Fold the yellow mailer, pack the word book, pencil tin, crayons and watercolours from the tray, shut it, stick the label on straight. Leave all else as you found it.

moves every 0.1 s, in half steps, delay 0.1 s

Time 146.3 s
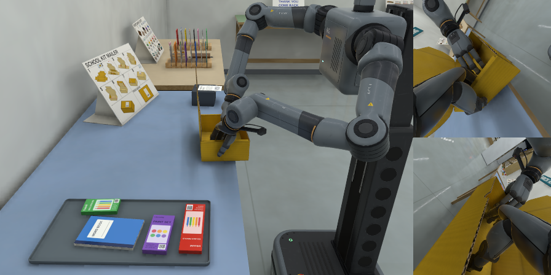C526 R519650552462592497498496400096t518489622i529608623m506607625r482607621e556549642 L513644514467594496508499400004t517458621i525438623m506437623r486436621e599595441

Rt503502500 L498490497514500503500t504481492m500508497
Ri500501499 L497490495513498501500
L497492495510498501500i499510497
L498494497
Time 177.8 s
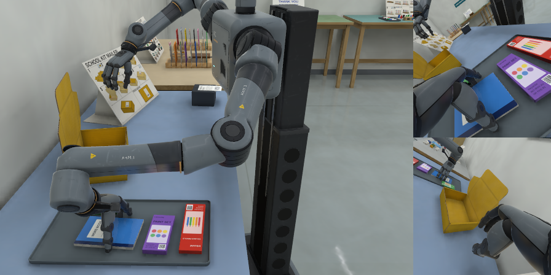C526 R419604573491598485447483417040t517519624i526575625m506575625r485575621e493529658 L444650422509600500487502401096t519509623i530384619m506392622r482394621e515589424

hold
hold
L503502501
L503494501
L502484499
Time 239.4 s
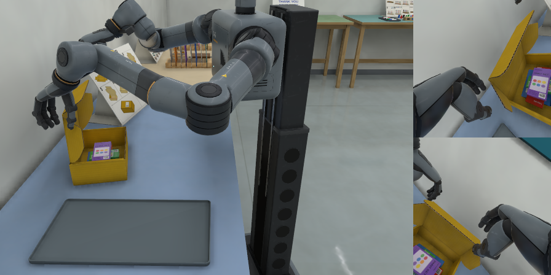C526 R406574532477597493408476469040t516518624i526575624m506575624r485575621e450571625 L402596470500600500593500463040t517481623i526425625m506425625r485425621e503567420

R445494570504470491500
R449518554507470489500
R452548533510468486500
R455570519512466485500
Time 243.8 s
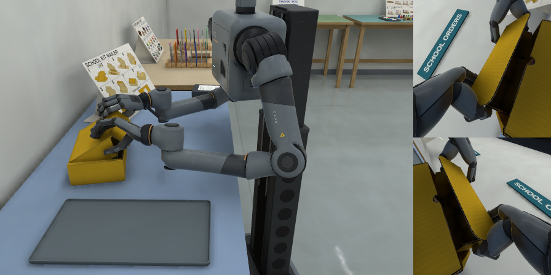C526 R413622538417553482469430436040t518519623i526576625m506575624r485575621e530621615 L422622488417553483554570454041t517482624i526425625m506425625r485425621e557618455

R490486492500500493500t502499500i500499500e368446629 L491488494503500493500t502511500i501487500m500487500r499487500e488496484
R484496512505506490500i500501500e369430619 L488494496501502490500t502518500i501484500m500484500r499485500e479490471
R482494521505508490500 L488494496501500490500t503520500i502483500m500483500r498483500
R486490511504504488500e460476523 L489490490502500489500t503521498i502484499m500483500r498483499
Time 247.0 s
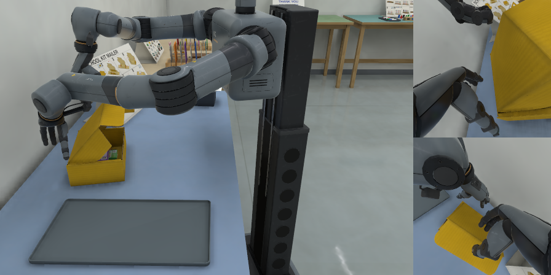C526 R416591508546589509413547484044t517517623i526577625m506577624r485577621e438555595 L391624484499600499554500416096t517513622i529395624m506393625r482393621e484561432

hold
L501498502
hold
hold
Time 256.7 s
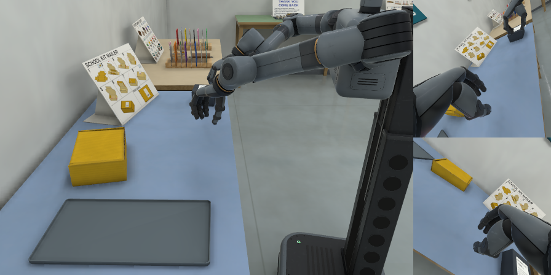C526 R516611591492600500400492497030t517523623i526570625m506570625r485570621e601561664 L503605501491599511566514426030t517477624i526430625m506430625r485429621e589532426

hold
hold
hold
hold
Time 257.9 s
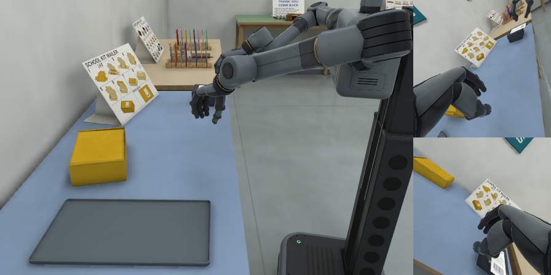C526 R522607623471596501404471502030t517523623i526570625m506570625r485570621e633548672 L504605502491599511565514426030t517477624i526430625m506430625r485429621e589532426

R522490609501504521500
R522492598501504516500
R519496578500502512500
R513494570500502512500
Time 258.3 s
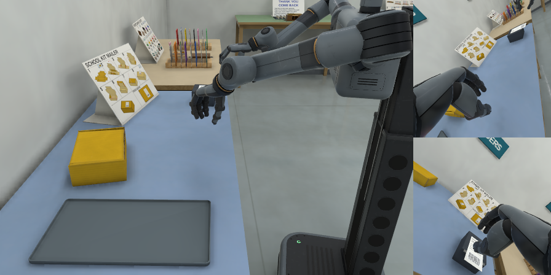C526 R526604647457590503410457505030t517523623i526570625m506570625r485570621e646534669 L504605502491599511565514426030t517477624i526430625m506430625r485429621e589532426

R513494565500504512500
R509498544
R504498517
hold
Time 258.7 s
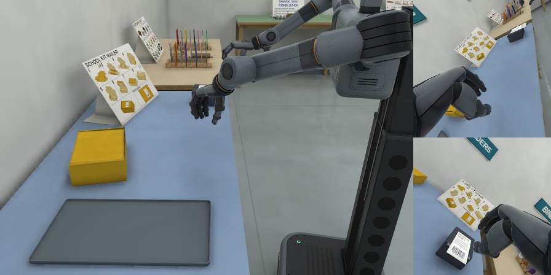C526 R529603660450587504414450506030t517523623i526570625m506570625r485570621e648528667 L503605502491599511566514426030t517477624i526430625m506430625r485429621e589532426

hold
hold
hold
R501500497
R501500497
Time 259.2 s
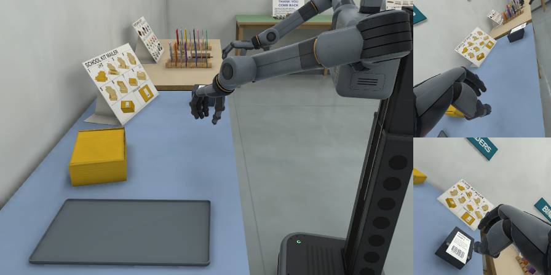C526 R529603660450587504414450506030t517523623i526570625m506570625r485570621e648528667 L503605502491599511566514426030t517477624i526430625m506430625r485429621e589532426

hold
hold
R503542501501500516500
R506586501502502532500
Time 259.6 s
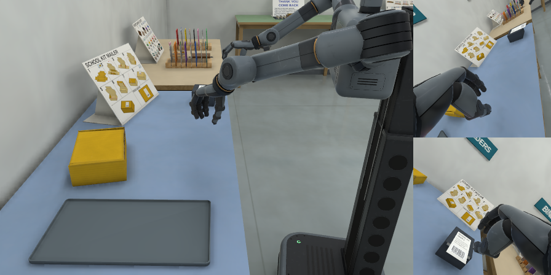C526 R529603660450587504414450506030t517523623i526570625m506570625r485570621e648528667 L503605502491599511566514426030t517477624i526430625m506430625r485429621e589532426

R508604502503502538500
R507602503504502536500
R497590502503502531500
R487574501503500527500e474600500
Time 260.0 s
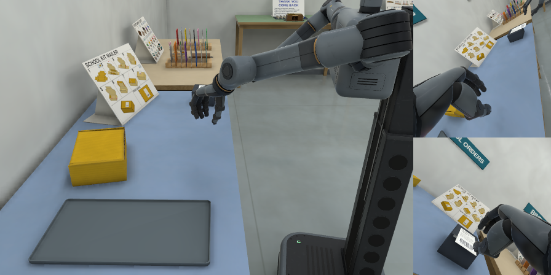C526 R529622660430571506429430506030t517523623i526570625m506570625r485570621e645549672 L503605502491599511566514426030t517477624i526430625m506430625r485429621e589532426

R478552500502500518500
R471534499500500512500
R469518503
R470506505
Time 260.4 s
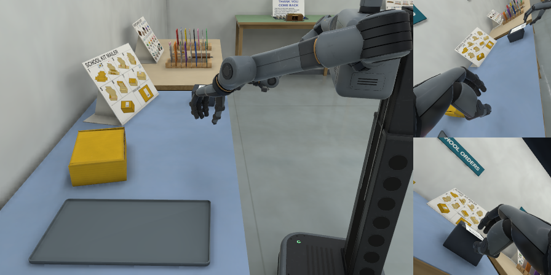C526 R524634660420559507441420505030t517523623i526570625m506570625r485570621e640567671 L503605502491599511566514426030t517477624i526430625m506430625r485429621e589532426

R469498503
R471500502
R482498502
hold
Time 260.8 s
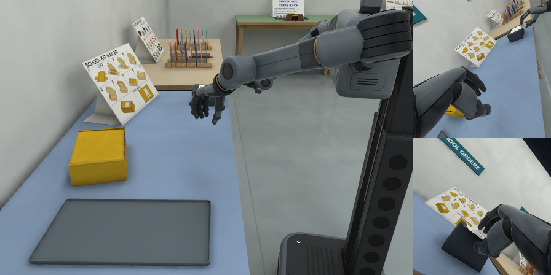C526 R517635661420559507441419505030t517523623i526570625m506570625r485570621e636571670 L503605502491599511566514426030t517477624i526430625m506430625r485429621e589532426

R500498500501502502500
hold
R500500500500500500500
hold
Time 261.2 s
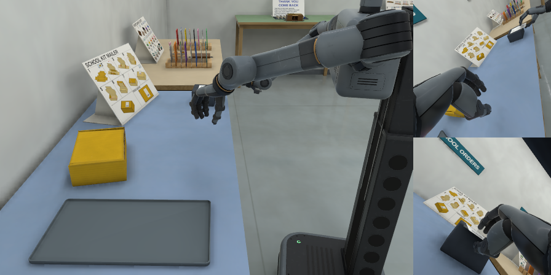C526 R517635661419559508442419505030t517523623i526570625m506570625r485570621e636571670 L504605502491599511566514426030t517477624i526430625m506430625r485429621e589532426

hold
hold
hold
R503500501
hold
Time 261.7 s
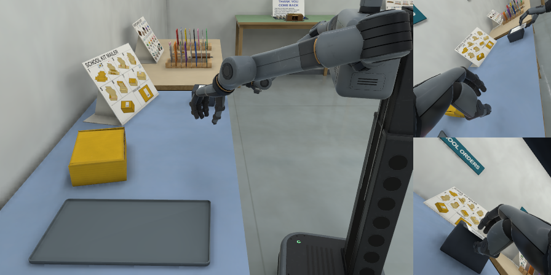C526 R517635661419559507441419505030t517523623i526570625m506570625r485570621e636571670 L503605502491599511566514426030t517477624i526430625m506430625r485429621e589532426

Re494494502
hold
hold
hold
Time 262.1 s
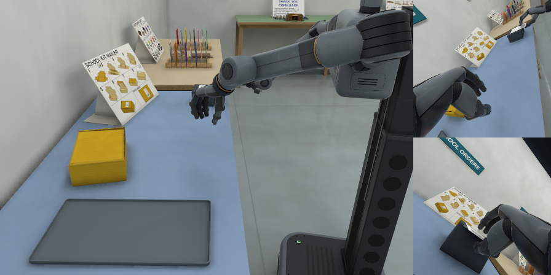C526 R517635661419559507441419505030t517523623i526570625m506570625r485570621e635570671 L503605502491599511566514426030t517477624i526430625m506430625r485429621e589532426

Rt500504500i500496500m500495500r500495500
hold
Rt500504500i500495500m500495500r500495500
Rt500504500i500495500m500495500r500495500
Ri500495500m500495500r500495500
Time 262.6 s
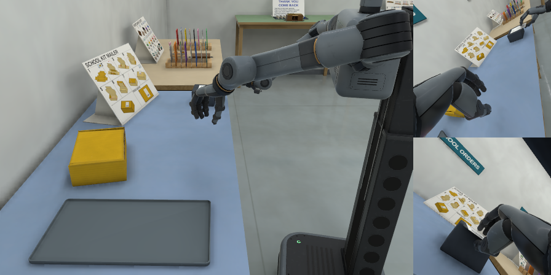C526 R517635661419559507441419505021t517528623i525565625m506564625r486565621e635570671 L503605502491599511566514426030t517477624i526430625m506430625r485429621e589532426

Rt500504500i500495500m500495500r500495500
Rt500504500i500495500m500494500r500495500
Rt500504500i500495500m500494500r500495500
Rt500504500i500495500m500494500r500494500
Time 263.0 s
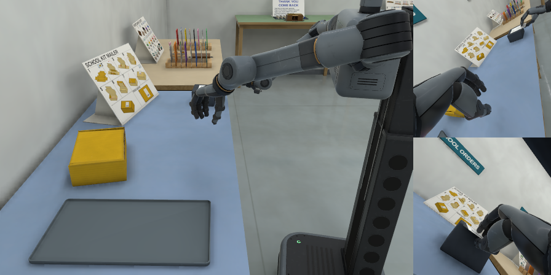C526 R517635661419559507441419505009t517532623i525559625m506557625r486558621e635570671 L503605502491599511566514426030t517477624i526430625m506430625r485429621e589532426

Rt500504500i500495500m500495500r501494500
Rt500505500i499495500m500499499
Rt500504500i500497500
R498502501t500506498i500496498m500495498r500495500
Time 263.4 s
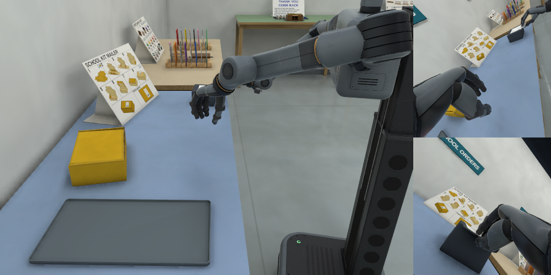C526 R517634661419559508442419505004t517534624i524555626m506555626r487552621e635570671 L504605502491599511565514426030t517477624i526430625m506430625r485429621e589532426

Rt501507498r500498499
R497494502i500496498r500497499
R497482502t501506498r500497499
R496466500t501507498i500496499m500496499r500498499
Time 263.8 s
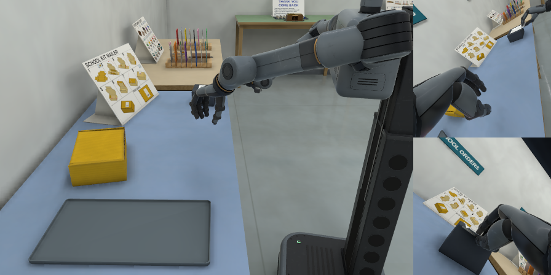C526 R517633661419559508442419505000t517537623i524553624m506553625r487551621e635570671 L504605502491599511566514426030t517477624i526430625m506430625r485429621e589532426

R496456500499500498500t500507498i500496499m500497499r500497499
R493448500500500496500t500508497i500495498m500496498
R492440498500500493500t501509497i500494498
R492434498500500493500t501509497m500496498
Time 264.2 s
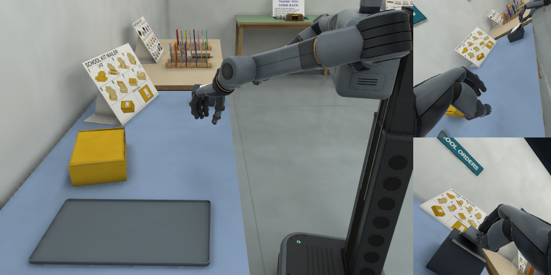C526 R515623661421561507440421506000t517538623i524552624m506551625r487548620e637564672 L503605502491599511566514426030t517477624i526430625m506430625r485429621e589532426

R491428496500500496500t501510497i499493498r500499500
R492434484t501511496i499493497m500496498
R495446463t501513496i499492497
R499466435501502502500m500495498r500499499
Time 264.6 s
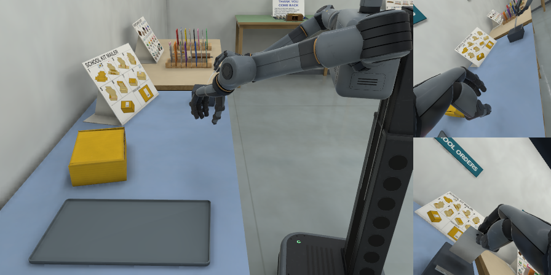C526 R514609659423563507437423506000t517539623i524551624m506551625r487547621e639554673 L503605502491599511566514426030t517477624i526430625m506430625r485429621e589532426

R499484408500504504500
R500500391502506506500e478544500
R499506387502506506500
R499508387502504506500
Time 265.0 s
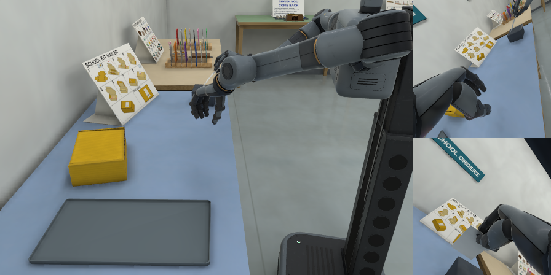C526 R514606639421561511439421508000t517539623i524551625m506551625r488546620e638558672 L503605502491599511566514426030t517477624i526430625m506430625r485429621e589532426

R501508386502504506500
R503508385500504507500e452586473
R501506386500504507500e447586465
R500506384503504508500e444588453
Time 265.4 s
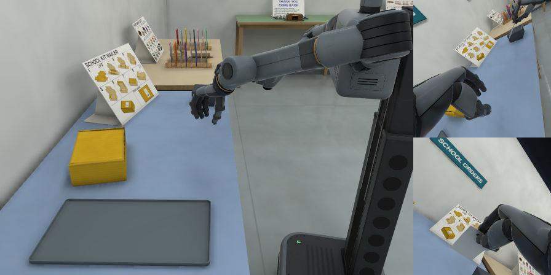C526 R514608614419557513444418510000t517539623i524551625m506551625r488546620e629576669 L504605502491599511566514426030t517477624i526430625m506430625r485429621e589532426

R499508387502504506500e445586443
R498508392502504506500e443576437
R494510402501502509500e447564434
R492512413502502511500e453552437
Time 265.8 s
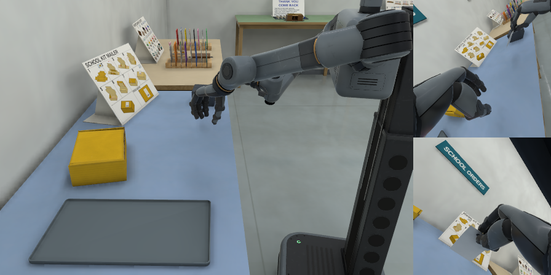C526 R514609590417553517448415510000t517539623i524551625m506551625r488546620e617594657 L503605502491599511566514426030t517477624i526430625m506430625r485429621e589532426

R488514422502500511500e457542440
R491512444e470526457
R497506476499498503500
hold
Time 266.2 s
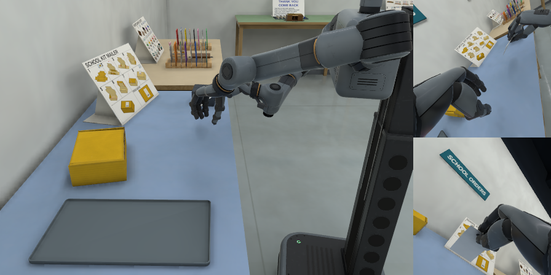C526 R511611576414547518454412510000t517539623i524551625m506551625r488546620e608603645 L503605502491599511566514426030t517477624i526430625m506430625r485429621e589532426

R501500502
R500500500500500500500
R500500500
B502500502
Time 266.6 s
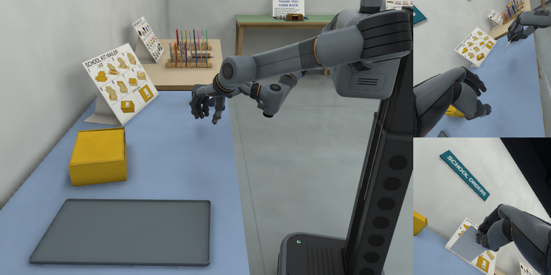C526 R512611576414547518454412510000t517539623i524551625m506551625r488546620e607603644 L503605502491599511566514426030t517477624i526430625m506430625r485429621e589532426

B509500507
B520500514
B530501522
R490506499 B539501529
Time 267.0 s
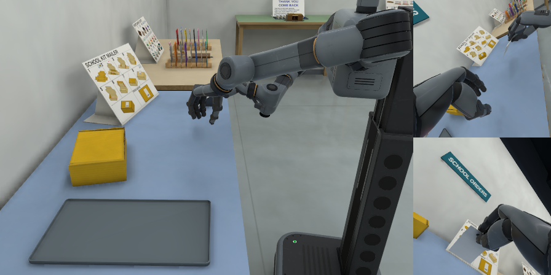C526 R506610574413547515454412509000t517539623i524551625m506551625r488546620e602603644 L500604499490599510567514427030t517477624i526430625m506430625r485429621e587532426

L493504497 B548502534
B555502539
B560502543
B564503545
